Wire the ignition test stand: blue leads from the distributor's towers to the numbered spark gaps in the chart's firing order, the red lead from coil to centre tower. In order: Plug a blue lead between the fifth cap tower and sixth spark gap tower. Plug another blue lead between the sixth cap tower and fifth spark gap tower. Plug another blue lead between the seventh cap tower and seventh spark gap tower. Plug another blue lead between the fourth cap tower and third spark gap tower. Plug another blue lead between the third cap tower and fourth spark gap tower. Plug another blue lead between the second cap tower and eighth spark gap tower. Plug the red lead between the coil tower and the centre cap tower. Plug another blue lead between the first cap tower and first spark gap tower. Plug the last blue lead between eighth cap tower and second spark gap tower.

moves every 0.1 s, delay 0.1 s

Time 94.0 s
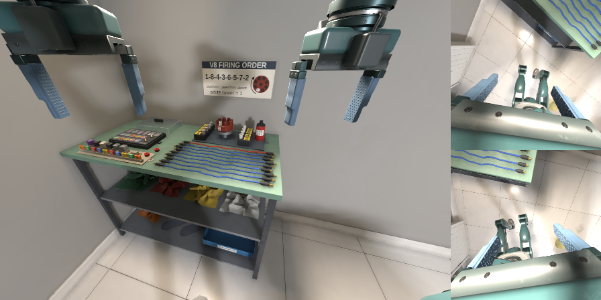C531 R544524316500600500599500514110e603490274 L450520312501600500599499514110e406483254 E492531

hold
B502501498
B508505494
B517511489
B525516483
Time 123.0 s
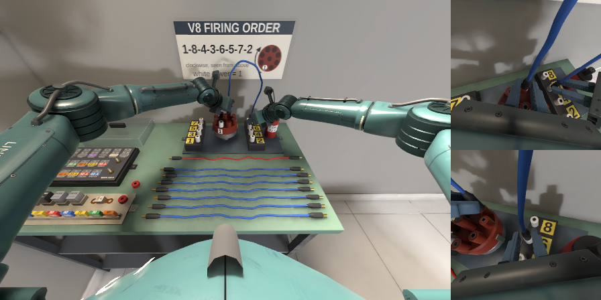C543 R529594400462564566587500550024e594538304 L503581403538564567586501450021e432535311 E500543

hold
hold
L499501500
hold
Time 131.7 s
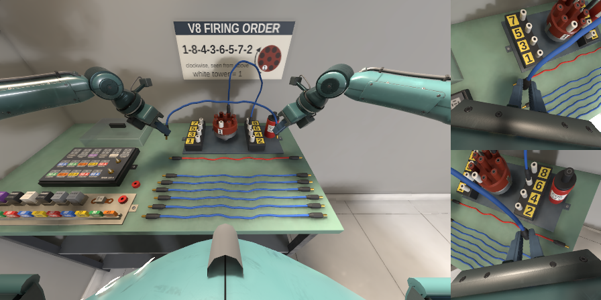C543 R545578361467587536584509554014e616529287 L448580359533587536583491446014e383527282 E500543

R465481521503505506500e478491520 L519500525503495494500
R463480529502501502500e467487527 L520499533502498498500
R463483537504500500500 L519500539504499499500
R464487541508500500500 L519500543508500500500
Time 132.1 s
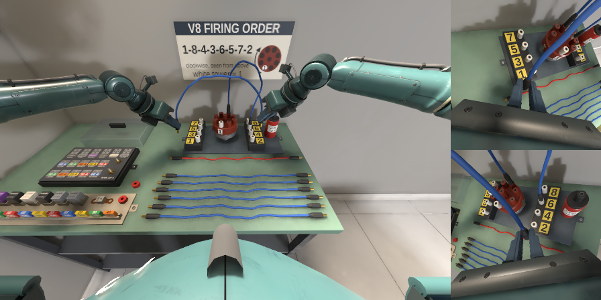C543 R531570370462582543587515547014e607526294 L456580370538582543586485452014e389527288 E500543

R466493544513500500500 L520501545512500500500
R470498545516500500500 L520503546515500500500
R476506539516500500500e474507514 L518507539516500500500e522508516
R483512530514500500500e482509509 L515512529515500500500
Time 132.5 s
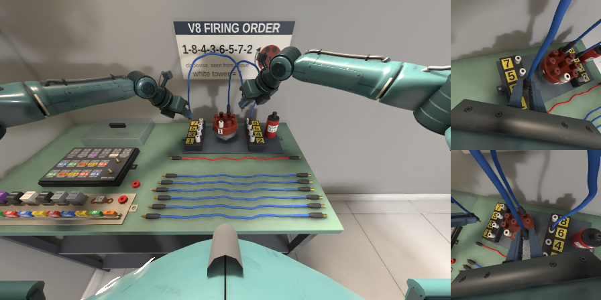C543 R516567388462574556587507549014e591526305 L465581389539574555586492450014e400530298 E500543

R490514519510500500500e488508506 L511514518510500500500
R495514511505500500500 L506514511505500500500
R498512505502500500500 L503511506
R499508503 L502507503501500500500
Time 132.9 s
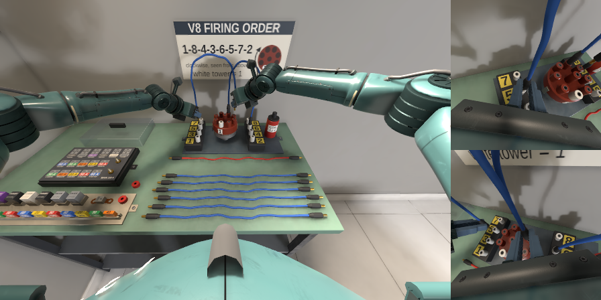C543 R511571397462565566587500550014e584530308 L469586398539565565586499450014e406534302 E500543

R499505501 L501505501
R499504500 L499504500
R500503500 L499503500
R501502500
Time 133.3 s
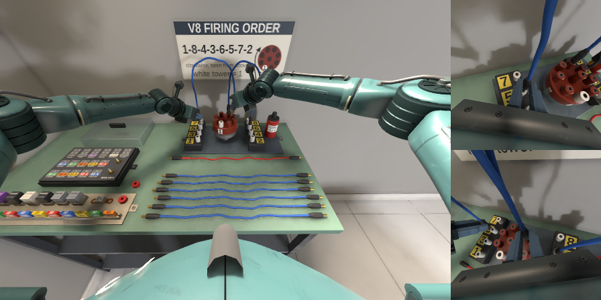C543 R510575398462564566587500550014e583531308 L470589399539564566586500450014e407536303 E500543

L500501500
hold
hold
hold
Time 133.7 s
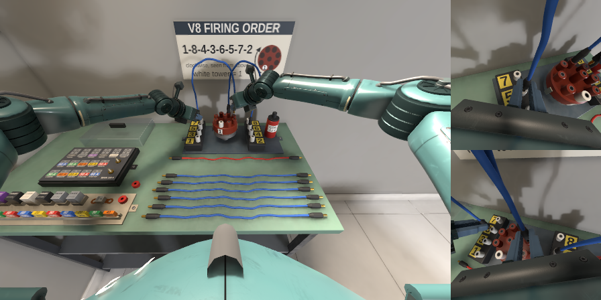C543 R510576398462565566587500550014e584532308 L470590399539564566586500450014e407536303 E500543

R500503499 L501502499
R500505498501500501500 L502505498501500501500
R500505498 L501505499
R500504500 L500504500
R499505500 L500505500
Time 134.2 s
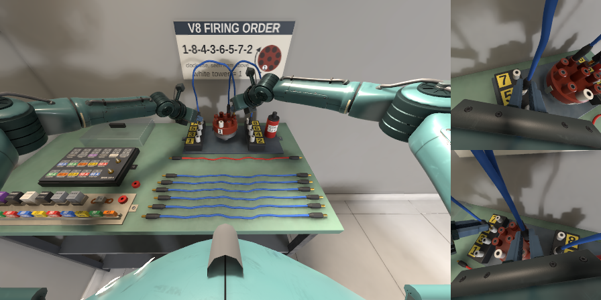C543 R511577398462564567587500550014e584532308 L470591399538564567586501450014e407536303 E500543

R499507500 L500507500
R500510500 L500510500
R500513500498500499500 L500513499499500501500
R501519499496500498500 L500518499497500502500
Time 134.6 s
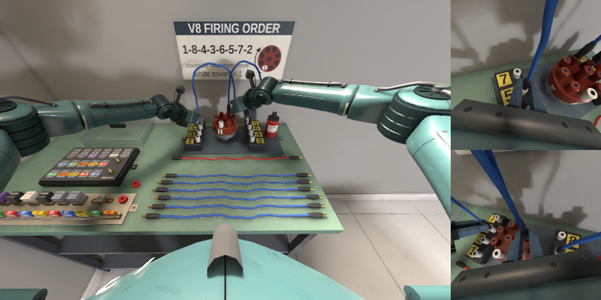C543 R510579398461563568587500550014e584534308 L470593399538563567586501450014e407538304 E500543

R501522498495500497500 L499522498495500502500
R502525497493500496500 L498525497493500503500e506504504
R503524496491500496500 L497524496492500505500e507502504
R503524495491500495500 L497525495491500505500e506503504
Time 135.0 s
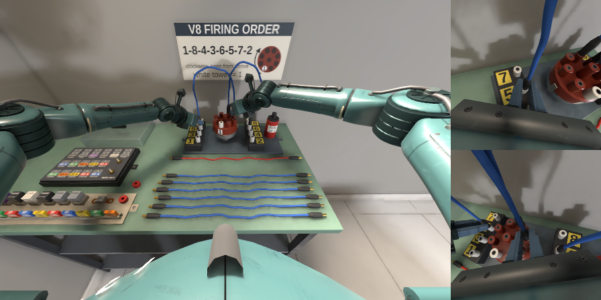C543 R510582399462564567587500550014e583535309 L470595400538564567586501450014e408539305 E500543

hold
R503524495495500497500 L496525495495500503500
R503523495498500499500 L497523495498500501500
R502516497498500500500 L498517496498500501500
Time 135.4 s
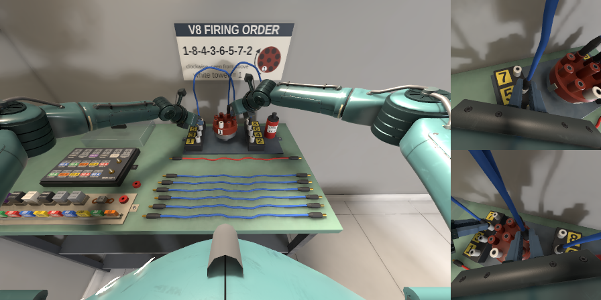C543 R510582399462565566587500550014e583535310 L470596400538565566586501450014e409539305 E500543

R501509499498500499500 L499509498498500501500
R500504500498500499500e499497500 L500504499498500501500
R500500500499500500500e499494500 L500500500499500501500
R500499500e500498500
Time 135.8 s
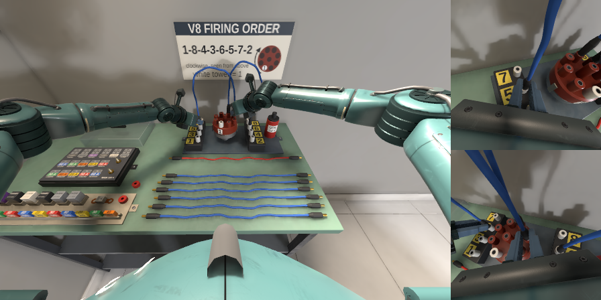C543 R510581398462563567587500550014e584535308 L470595399538563567586501450014e408538304 E500543

R500500500e500499500 L500500500500500500500
hold
hold
hold
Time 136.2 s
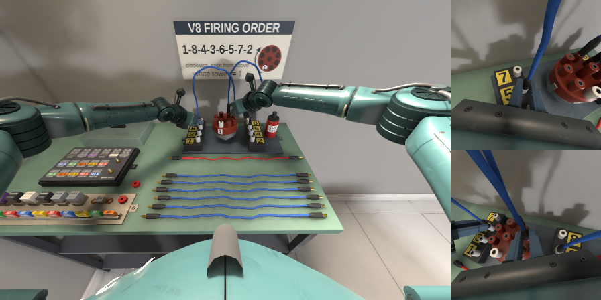C543 R510581398461564567587500550014e584534308 L470595399538564567586501450014e408538303 E500543

R500500500500500500510 L500500500500500500510
R500500500500500500505 L500500500500500500505
hold
hold
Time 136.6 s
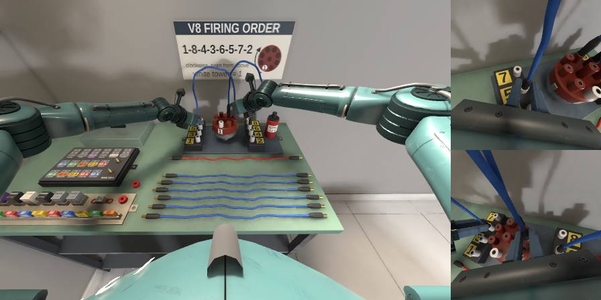C543 R510581398462564567587500550014e584534308 L470595399538564567586501450019e408538303 E500543

hold
hold
R502497497 L498498496
R505493491 L495493491
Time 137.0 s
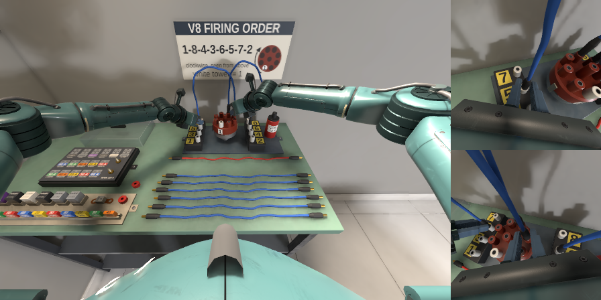C543 R510581398461564567587500550019e584534308 L470595398538564567586501450019e408538303 E500543

R509489485499499498500 L492489486499501501500
R513488481498498495500 L491488482498503504500e487484491
R515491479496495492500 L491490480496505508500e490481492
R517495477493493489500 L491492480493506512500e495484495
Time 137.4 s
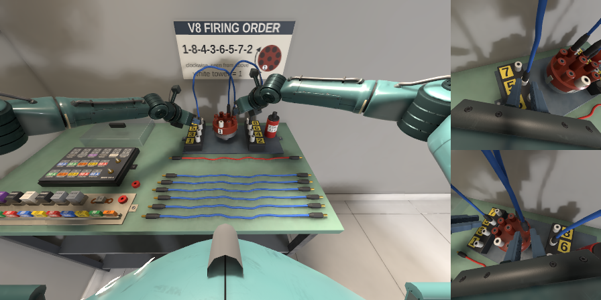C543 R515576391463567565586497552019e590530306 L467590392537566565585504447019e403534300 E500543

R518497477492492486508 L492495480492507514508e498487497
R519500477492491486500 L493496480492508514500e500487498
R520502478492491486500 L493497480492508514500e502487499
R521504478492492485500 L493499479491508514500e503487499
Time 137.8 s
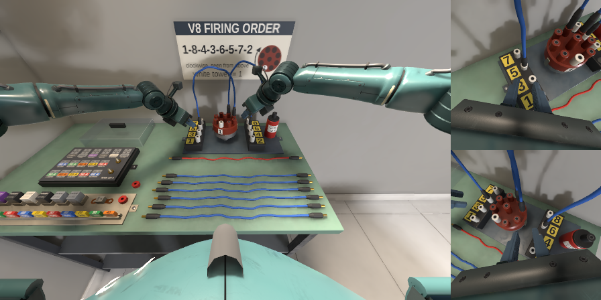C543 R523576381470580552577487563027e595525302 L463588383529580553577514437027e401528298 E500543

R520505479492492485500 L494500479491508514500
R520506479492492486500 L494500479492508514500
R521507480492492486500 L494501479492508514500
R521507480492492486500 L494502479492507514500
